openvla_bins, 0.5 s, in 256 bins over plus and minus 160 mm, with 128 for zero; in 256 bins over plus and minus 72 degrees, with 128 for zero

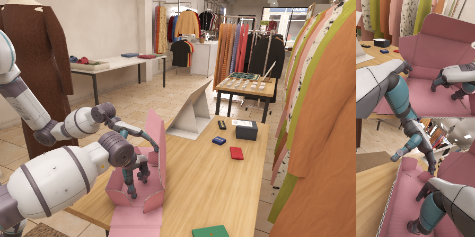R -145 253 833, 9 93 35, 31 -36 88, 43, tips 20 15 153, 21 101 154, 8 54 91. L -181 157 943, 19 93 -32, -97 12 -22, 119, tips 21 33 140, 31 -149 140, 5 -150 142. Base. Camera 581, 4 -92 -38

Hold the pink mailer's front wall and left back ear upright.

128 128 128 128 128 128 102 128 128 128 128 128 128 128 128 128 130 128 130 129 129 126 255 128 125 129 128 129 129 127 130 129 128 128 128
